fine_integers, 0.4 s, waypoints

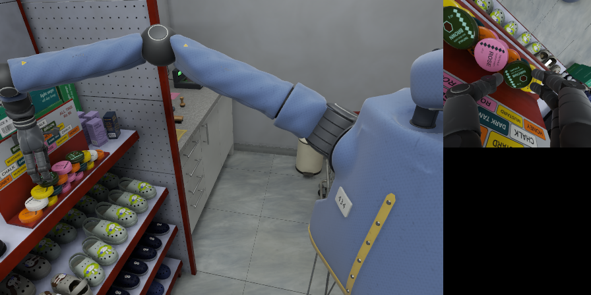R 949 -571 1212, 3 0 -100, -10 99 -1, 55, tips 0 -40 176, 15 38 178, -15 38 178. Base. Camera 549 400 1803, -19 -83 -53, -97 25 -5
94950,-57102,121222,-1557,31044,-100,5501,0,-3962,17609,1517,3773,17771,-1517,3805,17797,0,0,0

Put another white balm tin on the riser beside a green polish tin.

93928,-56508,125020,-1557,31043,-103,5529,0,-4001,17604,1517,3775,17773,-1517,3794,17798,-4,0,-3
